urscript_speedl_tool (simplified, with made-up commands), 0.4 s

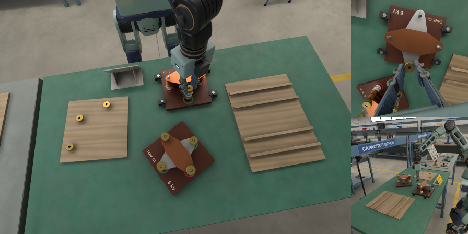R 34 486 279, 0 100 0, 81 0 59, 27. Base. Camera 602, -3 94 33, 100 3 0

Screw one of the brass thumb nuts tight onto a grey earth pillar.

speedl(in_tool([-0.001, 0.000, 0.019, 0.02, 0.00, 0.00]), a=5)
rq_move(255)
set_base([0.000, 0.000, 0.000])
